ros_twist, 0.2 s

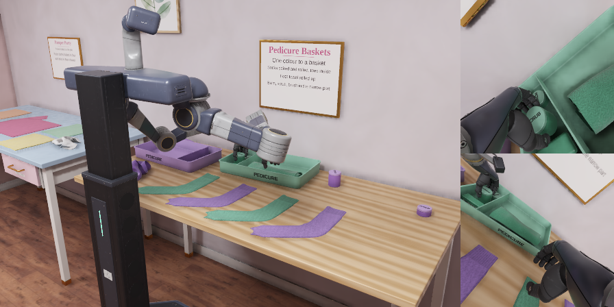R 463 -276 153, 0 1 -100, 100 -1 0, 39, tips 15 20 124, 21 74 126, 4 74 125, -12 74 122, -28 76 109. L 685 34 59, 0 0 -100, -100 0 0, 59, tips 15 -10 124, 21 -83 125, 4 -84 126, -12 -84 122, -27 -85 109. Base. Camera -915 -1139 751, 75 58 -32, 61 -80 -2

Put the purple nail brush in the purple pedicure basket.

right_twist: {linear: {x: 0.000, y: 0.000, z: 0.000}, angular: {x: 0.00, y: 0.00, z: 0.00}}
right_gripper: {position: 0.039}
right_thumb: {thumb_x: 0.000, thumb_y: 0.000, thumb_z: 0.000}
right_index: {index_x: 0.000, index_y: 0.000, index_z: 0.000}
right_middle: {middle_x: 0.000, middle_y: 0.000, middle_z: 0.000}
right_ring: {ring_x: 0.000, ring_y: 0.000, ring_z: 0.000}
right_little: {little_x: 0.000, little_y: 0.000, little_z: 0.000}
left_twist: {linear: {x: 0.004, y: 0.000, z: 0.043}, angular: {x: 0.00, y: 0.00, z: 0.00}}
left_gripper: {position: 0.058}
left_thumb: {thumb_x: 0.000, thumb_y: 0.000, thumb_z: 0.000}
left_index: {index_x: 0.000, index_y: 0.000, index_z: 0.000}
left_middle: {middle_x: 0.000, middle_y: 0.000, middle_z: 0.000}
left_ring: {ring_x: 0.000, ring_y: 0.000, ring_z: 0.000}
left_little: {little_x: 0.000, little_y: 0.000, little_z: 0.000}
cmd_vel: {linear: {x: 0.000, y: 0.000}, angular: {z: 0.00}}
